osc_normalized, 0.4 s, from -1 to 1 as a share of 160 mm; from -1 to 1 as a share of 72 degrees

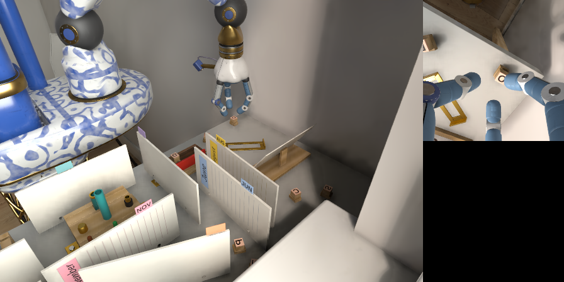R 307 -293 60, 0 0 -100, 100 -1 0, 31, tips 0 -25 147, 19 11 147, -20 12 146. Base. Camera -192 -813 470, 51 63 -59, 76 -65 -5

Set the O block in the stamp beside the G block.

[0.017, 0.017, -0.127, 0.000, 0.000, -0.010, 0.57, 0.000, 0.000, 0.000, 0.000, 0.000, 0.000, 0.000, 0.000, 0.000, 0.000, 0.000, 0.000]
